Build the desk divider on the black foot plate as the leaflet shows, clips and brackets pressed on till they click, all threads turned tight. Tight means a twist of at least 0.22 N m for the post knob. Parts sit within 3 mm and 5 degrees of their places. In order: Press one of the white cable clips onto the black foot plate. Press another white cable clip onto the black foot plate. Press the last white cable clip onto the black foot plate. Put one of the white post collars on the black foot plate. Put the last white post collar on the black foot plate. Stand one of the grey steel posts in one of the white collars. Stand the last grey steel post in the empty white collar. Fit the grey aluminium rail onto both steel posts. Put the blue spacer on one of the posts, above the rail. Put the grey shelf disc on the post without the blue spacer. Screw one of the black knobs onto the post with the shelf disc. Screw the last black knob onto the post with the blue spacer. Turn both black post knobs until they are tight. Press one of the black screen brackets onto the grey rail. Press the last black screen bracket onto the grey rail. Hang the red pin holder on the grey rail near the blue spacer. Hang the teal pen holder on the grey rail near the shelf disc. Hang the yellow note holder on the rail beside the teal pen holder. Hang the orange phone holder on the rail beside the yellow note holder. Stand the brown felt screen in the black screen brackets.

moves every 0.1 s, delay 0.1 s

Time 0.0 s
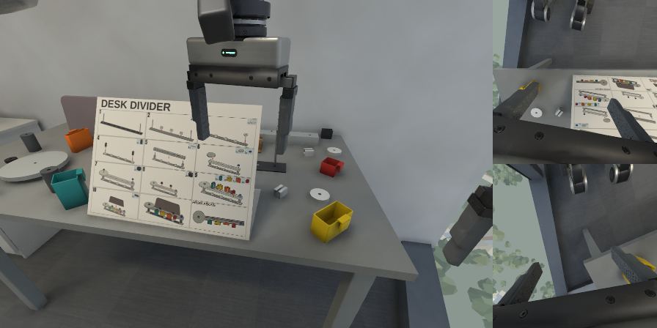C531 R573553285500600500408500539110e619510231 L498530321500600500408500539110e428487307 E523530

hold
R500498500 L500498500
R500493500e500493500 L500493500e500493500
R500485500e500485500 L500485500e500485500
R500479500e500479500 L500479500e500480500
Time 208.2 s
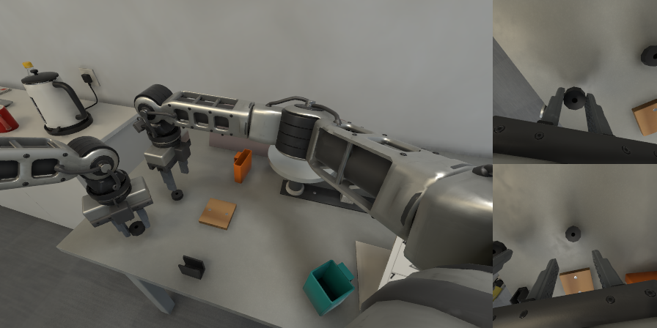C542 R453601350500600500527500596054e522548327 L436610319500600500585500552033e404519265 E472542

R494503502500498500500
R499501501
hold
hold
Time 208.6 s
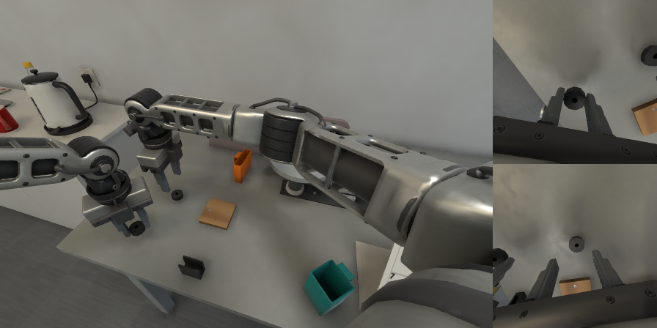C542 R449603351500600500522500598054e517548325 L436610319500600500585500552033e404519265 E472542

R500504501
R499509502500499500500
R499517503
R499521503500499501500
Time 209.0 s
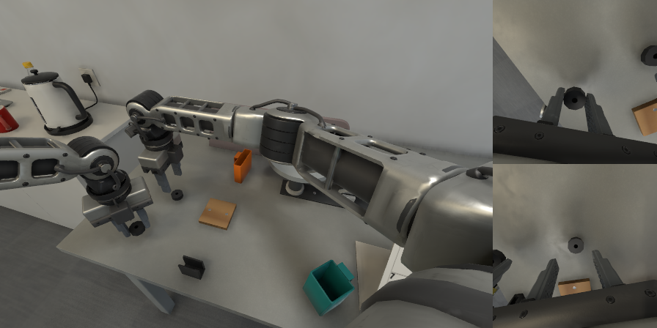C542 R449605352500600500522500598054e516548325 L436610319500600500585500552033e404519265 E472542

R499521502500499501500
R500519501
R500517501500499500500
R500516500
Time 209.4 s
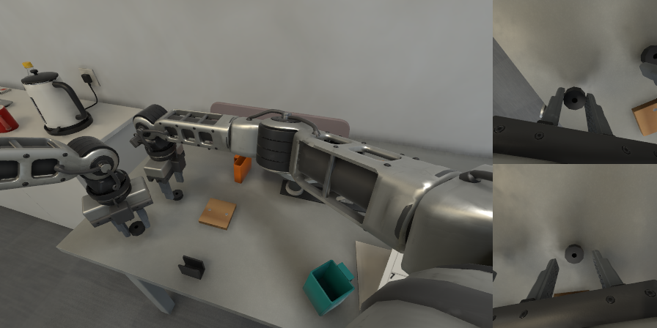C542 R449614352500600500520500598054e515552323 L436610319500600500585500552033e404519265 E472542

R500513500
R500509500
R500505500
hold
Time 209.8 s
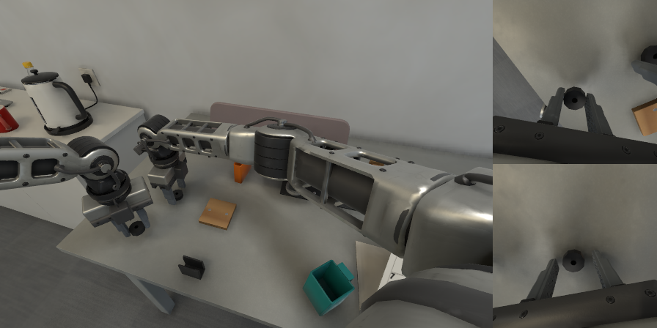C542 R449619353500600500520500598054e514554322 L436610319500600500585500552033e404519265 E472542

hold
hold
R500500500500500500473
hold
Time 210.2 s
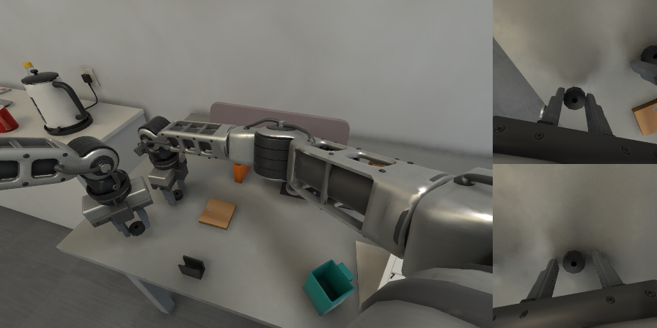C542 R449620353500600500520500598052e514554322 L436610319500600500585500552033e404519265 E472542

hold
hold
R500498500
R500493500500500500493
R500486500
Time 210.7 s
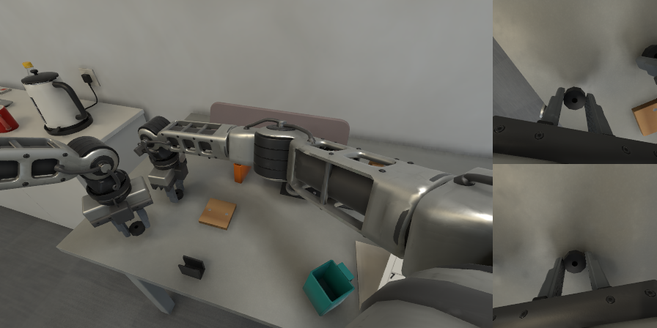C542 R449620353500600500520500598033e514554322 L436610319500600500585500552033e404519265 E472542

R500480500
R499479500
R500484500
R500491500
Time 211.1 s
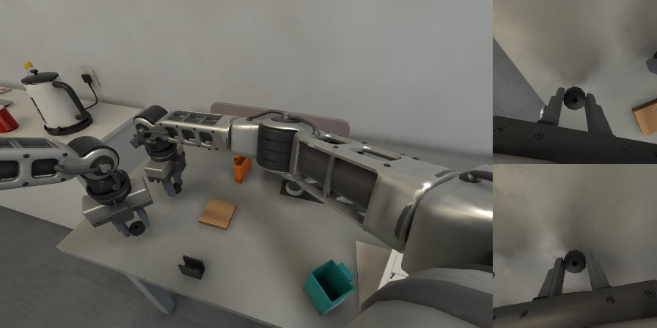C542 R449612353499600500520500598033e515551324 L436610319500600500585500552033e404519265 E472542

hold
R500499500
R500500500
hold
R501499500 L498498499
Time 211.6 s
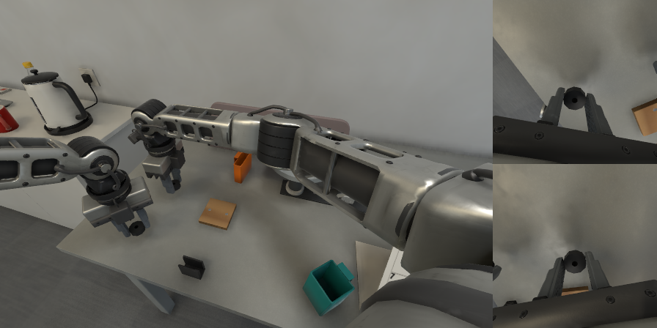C542 R449610353500600500520500598033e516550324 L436610319500600500585500552033e404519265 E472542

R504495500501501501500 L493496498
R510489499502503503500 L485491497500499500500
R517482499502505505500 L476485494500498500500
R523474499502506506500 L467479492500497500500
